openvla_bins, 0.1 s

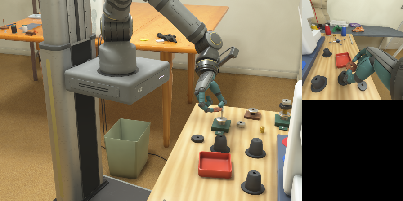R 173 29 1072, 42 90 -12, -74 26 -62, 17, tips 13 17 90, 14 56 92, 5 37 57. Base. Camera 544, 0 -92 -38

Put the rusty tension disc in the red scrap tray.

124 137 113 125 133 126 43 128 128 128 128 128 127 128 128 127 128 128 128
